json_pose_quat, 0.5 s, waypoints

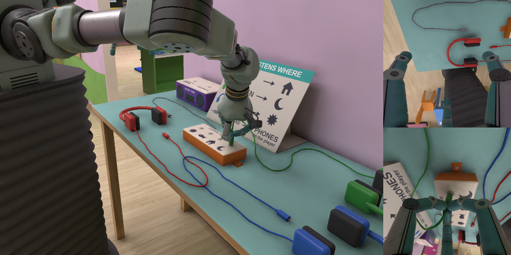R 372 -533 811, 28 17 -94, -56 83 -1, 4, tips 0 -9 131, 7 5 131, -10 6 133. L 488 -62 997, 0 0 -100, 0 -100 0, 142, tips 0 82 147, 71 -41 147, -71 -41 147. Camera -374 -880 1196, 77 50 -40, 55 -84 0
{"right": {"position": [0.372, -0.533, 0.811], "rotation": [0.162, -0.289, 0.943, 0.043], "gripper": 0.004, "thumb": [0.000, -0.009, 0.131], "index": [0.007, 0.005, 0.131], "middle": [-0.010, 0.006, 0.133]}, "left": {"position": [0.488, -0.062, 0.997], "rotation": [0.000, -1.000, -0.002, 0.001], "gripper": 0.142, "thumb": [0.000, 0.082, 0.147], "index": [0.071, -0.041, 0.147], "middle": [-0.071, -0.041, 0.147]}}

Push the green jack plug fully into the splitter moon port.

{"right": {"position": [0.369, -0.533, 0.800], "rotation": [0.158, -0.289, 0.943, 0.048], "gripper": 0.001, "thumb": [0.000, -0.003, 0.129], "index": [0.000, 0.000, 0.128], "middle": [-0.001, 0.001, 0.127]}, "left": {"position": [0.489, -0.063, 0.996], "rotation": [0.001, -1.000, -0.001, 0.001]}}
